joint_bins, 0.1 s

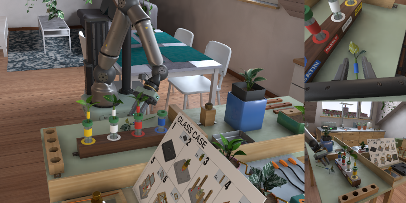R joints -69 14 -39 134 -53 50 -48, 410 49 68, 36 -63 -69, -86 -50 1, 30. Torso joints 402. Camera 1649 -369 711, -85 34 -41, 35 93 4

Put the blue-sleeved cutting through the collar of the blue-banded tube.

140 120 130 125 152 120 99 70 128
